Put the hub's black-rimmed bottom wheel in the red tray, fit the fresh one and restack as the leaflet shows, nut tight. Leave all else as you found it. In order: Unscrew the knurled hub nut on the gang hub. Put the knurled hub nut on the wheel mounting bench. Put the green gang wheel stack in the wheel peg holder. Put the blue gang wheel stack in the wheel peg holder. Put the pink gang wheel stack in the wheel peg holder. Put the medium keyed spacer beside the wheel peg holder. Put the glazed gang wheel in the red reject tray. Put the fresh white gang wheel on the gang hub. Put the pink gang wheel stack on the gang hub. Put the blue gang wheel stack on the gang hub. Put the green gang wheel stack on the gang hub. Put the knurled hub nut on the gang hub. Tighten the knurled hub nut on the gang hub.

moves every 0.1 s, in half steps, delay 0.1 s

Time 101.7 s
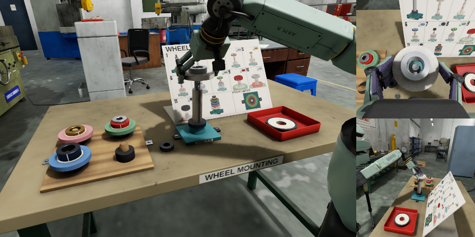C526 R513540413481577561596500529099e606529355

R500510500
R500524500
R500532500
R500530500
R500528500
R501524497
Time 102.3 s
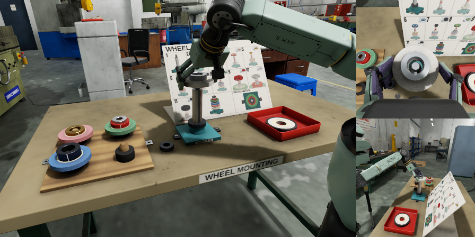C526 R513546413481577561596500529099e607532355

R501522497
R500518500
R500512500
hold
hold
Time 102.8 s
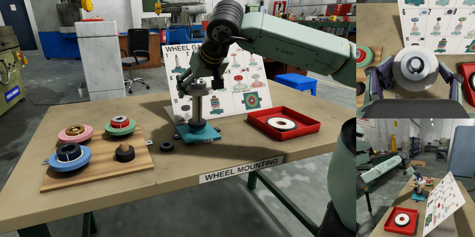C526 R513552413481577561596500529099e608535355

hold
R500510500
R500522500
R502534499e504524500
R502540499e504526500
R500556500e507538501
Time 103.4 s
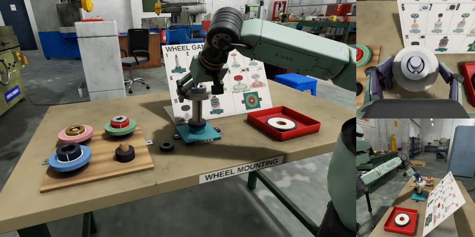C526 R513556413481577561596500529099e608537355

R500568500e510538498
R500574500
R500568500
R500548500
R502534499
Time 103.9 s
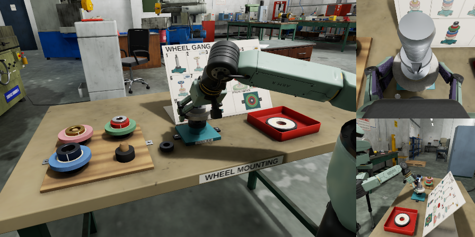C526 R513573413481577562596500529099e610546355

R502516499
R500504500
hold
hold
R500500500500500500512
hold
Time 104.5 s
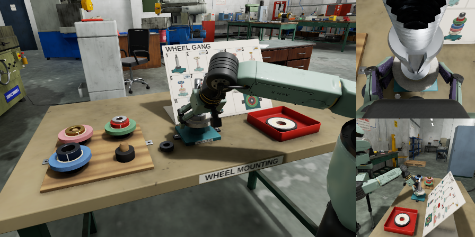C526 R513577413481577561596500529099e611549355

hold
hold
hold
hold
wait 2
R500482500
